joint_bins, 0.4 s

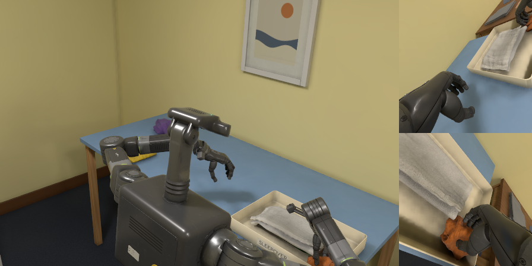R joints 71 45 -64 110 -132 96 -127, 503 -223 830, -21 -16 -96, 98 -6 -20, 43, tips 15 17 124, 21 76 125, 4 73 125, -12 74 122, -28 74 110. L joints 85 71 -73 111 82 -50 9, 524 269 922, 15 -9 -98, -83 52 -18, 44, tips 15 -17 124, 21 -76 125, 4 -76 125, -13 -76 122, -28 -79 110. Torso joints 209. Base. Camera -518 -651 1721, 64 66 -40, 72 -69 3

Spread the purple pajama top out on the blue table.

128 127 128 127 128 128 128 113 128 130 128 128 126 128 128 128 128 129 129 127 128 129 128 128 128 128 128 128 128 128 117 128 128 128 128 128 128 128 128 128 128 128 128 128 128 128 128 128 128 128
